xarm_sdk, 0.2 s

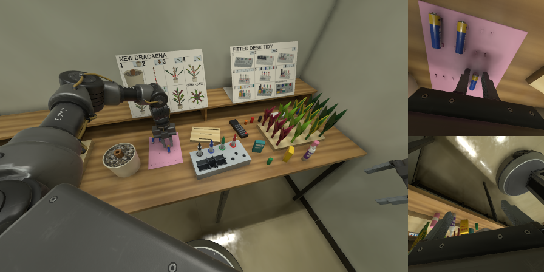R 560 -452 132, 0 42 -91, -100 0 0, 110. L 519 398 20, -12 -8 -99, 59 -81 0, 27. Base. Head 22 47. Camera 125 30 630, 63 25 -73, 37 -93 0
right.set_servo_cartesian([559.9, -452.4, 132.2, 179.9, 25.0, -90.2])
right.set_gripper_position(850)
left.set_servo_cartesian([518.6, 397.8, 20.3, -179.9, 8.2, 35.9])
left.set_gripper_position(212)
base.move(0.0, 0.0, 0.0)
head.move(21.9, 47.1)

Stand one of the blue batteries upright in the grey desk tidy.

right.set_servo_cartesian([559.4, -452.4, 132.5, 179.9, 25.0, -90.2])
left.set_servo_cartesian([520.2, 400.0, 20.9, -179.9, 12.0, 35.9])
base.move(0.1, 0.0, 0.0)
head.move(21.8, 47.0)
